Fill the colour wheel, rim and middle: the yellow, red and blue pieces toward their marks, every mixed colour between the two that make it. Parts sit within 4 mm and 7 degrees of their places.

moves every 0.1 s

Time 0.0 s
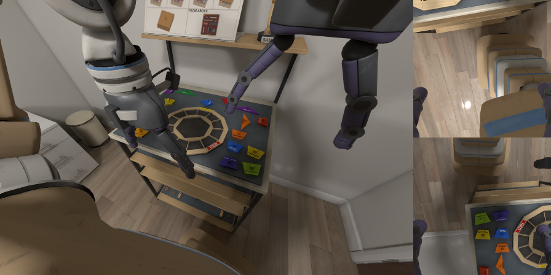C546 R529530285500600500413500550126t500426646i500574647e559482238 L480556289500600500587500451126t500575646i500426647e429488313

R501499498 L500499498
R500497498 L500497498
R500493498e500496501 L500493498e504498504
R500488498e499490501 L501488498e507495507
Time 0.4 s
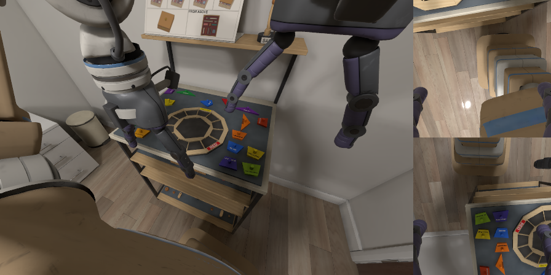C546 R529530285500600500413500550126t500426646i500574647e559482238 L480555289500600500587499451126t500575646i500426647e429489313

R501483498e499485501 L501483498e507489507
R501479498e500482501 L500479498e506485505
R501474498e502480501 L500474499e505481503
R500473498e502481501 L500472499e503479500
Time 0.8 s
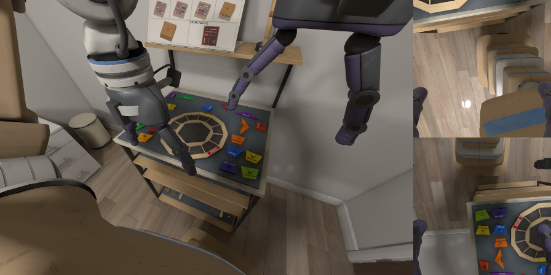C546 R530529286500600500413500550126t500426646i500574647e560483239 L480555290500600499587499451126t500575646i500426647e432491316

R500474498e501480501 L500475498e501478499
R500476498e500480501 L501477498e501478499
R501477499e500480501 L501477498e500478499
R501479499e500481501 L500478498e500479499
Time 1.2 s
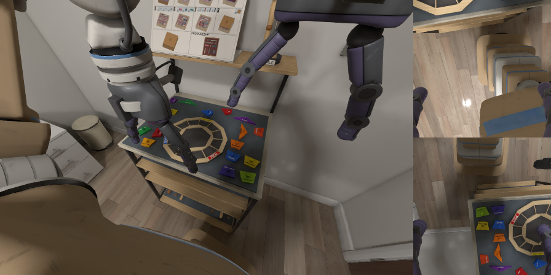C546 R530528287500600500413500549126t500426646i500574647e561483239 L481554291500600500587500451126t500575646i500426647e433491316

R501480498e500482502 L500479498e500480499
R500477498e500481501 L500477499e500479499
R500479498e500481501 L501479499e500480500
R501478498e500481501 L501478498e500479500
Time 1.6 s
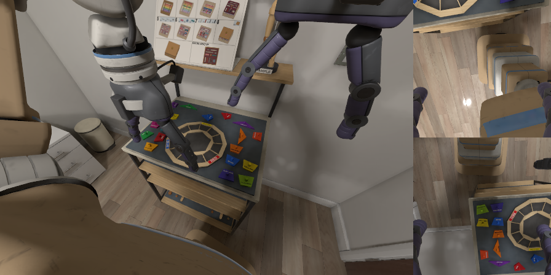C546 R530528288500600500413500549126t500426646i500574647e561483240 L481554292500600500587500451126t500575646i500426647e433491316

R501480498e500481502 L500480498e500480500
R501478498e500481502 L500477498e500479500
R500477498e500480501 L500477498e500478500
R500477498e500480501 L501477498e500479499
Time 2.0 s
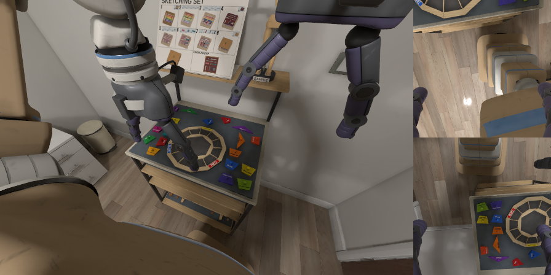C546 R531528288500600500413500549126t500426646i500574647e561483240 L481554292500600500587500451126t500575646i500426647e433491317

R501479498e500481501 L501478498e500480500
R501480498e500481502 L501479498e500480500
R501479498e500481502 L500479499e500480500
R500478498e500481502 L500478499e500480500
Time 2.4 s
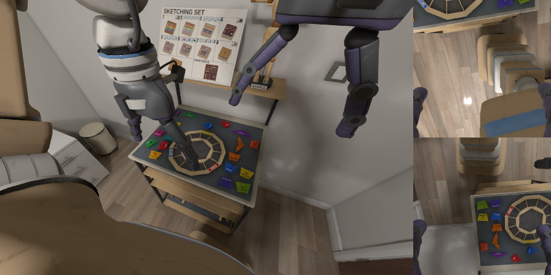C546 R531529289500600500413500549126t500426646i500574647e561484241 L482554293500600500587500451126t500575646i500426647e433491317

R500480498e500481502 L500480498e501481501
R501484498e498481502 L501484498e501483503
R501490498e498487502 L501490498e501488503
hold
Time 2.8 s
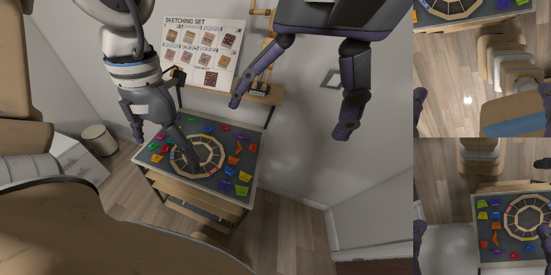C546 R531531289500600500413500549126t500426646i500574647e561483241 L482557293500600500587500451126t500575646i500426647e433491318

hold
hold
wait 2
B500500499
B499501494
